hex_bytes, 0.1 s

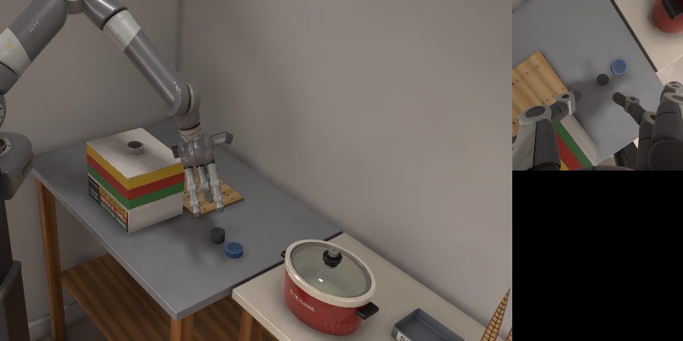R -38 919 1426, 32 95 1, 6 -1 -100, 54, tips 0 -40 175, 30 117 164, 0 37 178, -30 125 157. Base. Camera 1085, 5 51 86, 99 -10 0

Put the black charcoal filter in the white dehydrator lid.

80E8389237C77FE853A56800800800800800800800800800800800800800800800
